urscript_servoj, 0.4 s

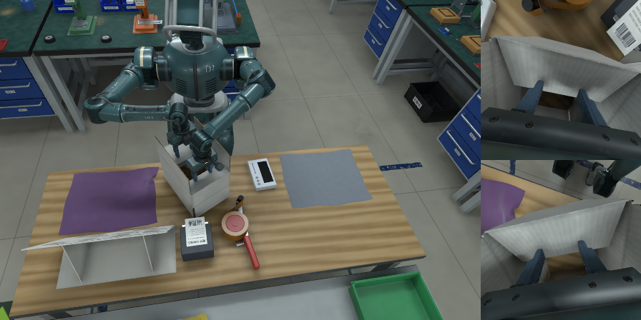R joints 94 28 -87 113 93 -92 50, 386 -57 179, 4 1 -100, -57 82 -1, 60. L joints 117 5 -126 74 -49 70 86, 507 16 177, -4 -3 -100, 56 -83 0, 60. Torso joints 371. Base. Camera 1208 51 1167, -61 10 -79, 9 99 5
servoj([1.6485, 0.4842, -1.5220, 1.9640, 1.6317, -1.6114, 0.8786]) # right
rq_move(117) # right
servoj([2.0403, 0.0901, -2.1942, 1.2865, -0.8634, 1.2258, 1.5012]) # left
rq_move(116) # left
set_torso([0.371])
set_base([0.000, 0.000, 0.0000])

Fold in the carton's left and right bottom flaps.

servoj([1.6836, 0.4759, -1.4877, 1.9421, 1.6778, -1.6485, 0.8685]) # right
servoj([2.0746, 0.0943, -2.1726, 1.2789, -0.8465, 1.2704, 1.5006]) # left
